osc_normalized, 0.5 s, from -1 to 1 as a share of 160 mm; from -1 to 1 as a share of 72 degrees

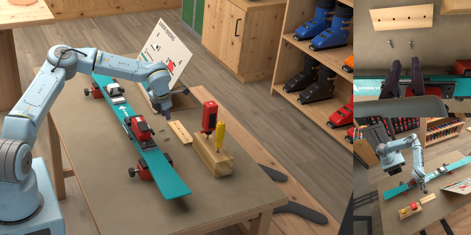R 652 220 121, 25 4 -97, 15 -99 0, 21. Base. Camera 38 -1106 1069, 37 75 -55, 91 -41 5

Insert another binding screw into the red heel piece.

[0.003, 0.005, -0.278, 0.000, 0.000, 0.000, 0.42, 0.000, 0.000, 0.000]
